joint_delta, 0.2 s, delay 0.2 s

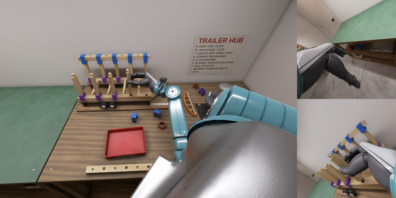R joints 8 4 49 105 74 -53 26, 481 -451 187, 79 61 0, 61 -79 0, 20, tips 15 27 124, 21 61 125, 4 62 125. L joints 51 75 -32 117 65 -77 35, 471 377 241, 0 0 -100, -100 0 0, 96, tips 15 12 123, 21 -106 124, 4 -106 125. Torso joints 362. Base. Head -54 44. Camera 98 -67 563, 42 -59 -69, -81 -58 0

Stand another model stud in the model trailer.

R474515475484536542486485t502521493i499487495m500494497 L499500500500500501500500 B500500500
